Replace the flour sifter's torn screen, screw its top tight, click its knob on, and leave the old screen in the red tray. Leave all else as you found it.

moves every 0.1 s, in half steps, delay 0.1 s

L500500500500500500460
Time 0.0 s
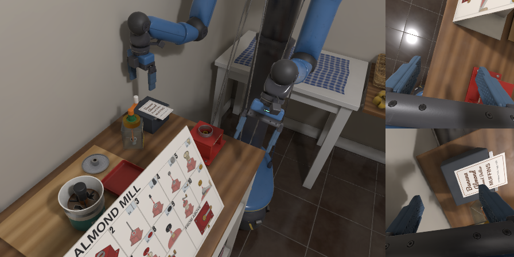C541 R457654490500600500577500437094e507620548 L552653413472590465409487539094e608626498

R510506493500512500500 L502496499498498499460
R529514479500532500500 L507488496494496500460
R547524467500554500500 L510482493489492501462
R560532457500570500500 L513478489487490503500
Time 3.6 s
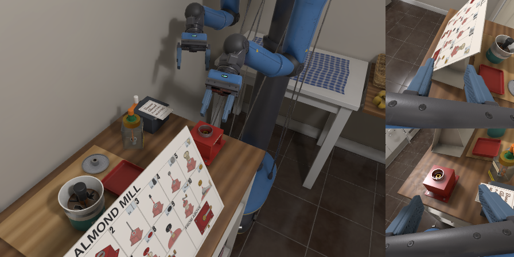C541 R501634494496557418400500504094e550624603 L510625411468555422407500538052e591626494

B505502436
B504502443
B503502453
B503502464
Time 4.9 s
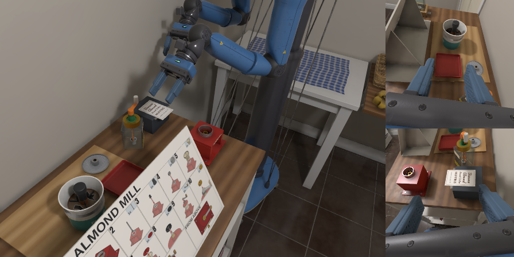C541 R489634511478557421404500526094e561624607 L480625428452555431418500557052e577626491

R500520500e500520500 L500520500e500520500
R500534500e500534500 L500534500e500534500
R500544500e502540501 L500544500e502540501
R500550500e503540503 L500550500e506540502
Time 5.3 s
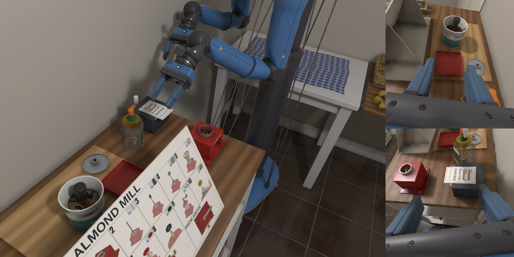C541 R489642511478557421404500526094e561630607 L480633428452555431418500557052e578632491

R500544500e502540501 L500546500e504540501
R500540500e500540500 L500540500e500540500
R500540500e500540500 L500538500e500540500
R500538500e500540500 L500536500e500540500
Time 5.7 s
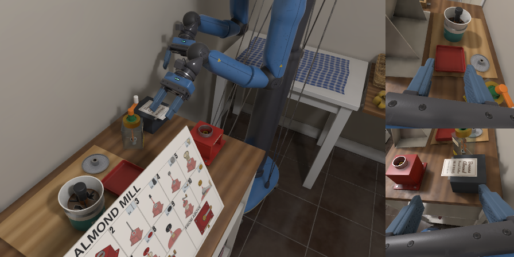C541 R489652511478557421404500526094e561639607 L479643428452555431418500557052e578641491

R502536501e500540500 L500536500e500540500
R500534500e498540499 L500534500e498540499
R500524500e497538497 L500524500e494538498
hold
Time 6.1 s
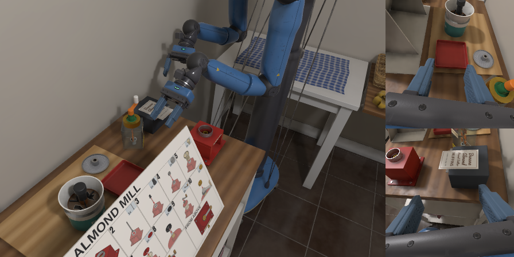C541 R489659511478557421404500526094e561648607 L479650428452555431418500557052e577650491

R500500500
hold
hold
hold
L483502481
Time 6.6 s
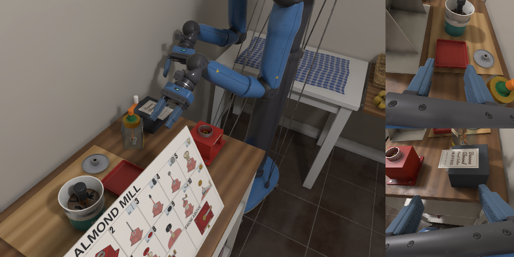C541 R489659511478557421404500526094e561648607 L479650428452555431418500557052e577651491

L462502456500498500500
L446502435
L434502423500498500500
L430502416500496500500
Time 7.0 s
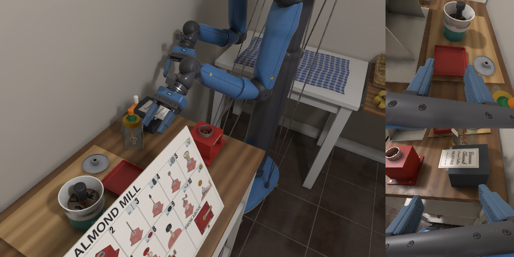C541 R489659511478557421404500526094e561648607 L470650417453555431417500557052e563650485

L428500415
L428500415500498500500
L428500415500496500500
L428500415
